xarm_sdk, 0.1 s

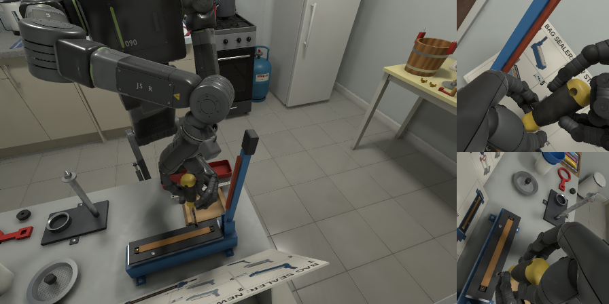R 544 -85 249, 8 15 -99, -40 -90 -17, 27, tips 15 24 124, 24 66 125, 6 66 126, -10 42 56, -22 41 51. L 548 -84 195, 63 -76 -16, -75 -65 10, 25, tips 13 -23 125, 24 -62 124, 7 -64 124, -10 -43 56, -22 -41 51. Base. Camera 877 -176 659, -63 38 -68, 52 85 -1
right.set_servo_cartesian([544.2, -85.1, 249.0, -170.3, -0.8, -24.2])
right.set_gripper_position(240)
right.move_thumb(14.8, 24.1, 124.1)
right.move_index(24.3, 66.1, 125.4)
right.move_middle(5.6, 66.1, 125.6)
right.move_ring(-10.0, 42.0, 56.4)
right.move_little(-21.7, 41.2, 51.2)
left.set_servo_cartesian([548.0, -83.6, 195.2, 148.4, -79.1, -18.0])
left.set_gripper_position(219)
left.move_thumb(12.6, -23.2, 124.7)
left.move_index(23.6, -61.8, 123.9)
left.move_middle(6.7, -64.2, 124.0)
left.move_ring(-9.8, -42.9, 56.1)
left.move_little(-21.7, -41.3, 50.9)
base.move(0.0, 0.0, 0.0)

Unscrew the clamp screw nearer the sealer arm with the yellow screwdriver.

right.set_servo_cartesian([543.8, -83.2, 248.8, -170.4, -1.0, -24.2])
right.set_gripper_position(107)
right.move_thumb(15.9, 38.5, 120.8)
right.move_index(23.1, 58.0, 123.3)
right.move_middle(5.5, 58.9, 123.2)
right.move_ring(-10.4, 41.5, 56.5)
right.move_little(-20.9, 40.4, 52.0)
left.set_servo_cartesian([554.2, -94.3, 192.5, 165.1, -79.8, -34.4])
left.set_gripper_position(221)
left.move_thumb(12.4, -23.6, 124.6)
left.move_index(23.6, -62.4, 123.9)
left.move_middle(6.2, -63.8, 123.9)
left.move_ring(-10.1, -42.3, 55.9)
left.move_little(-21.4, -41.3, 50.8)
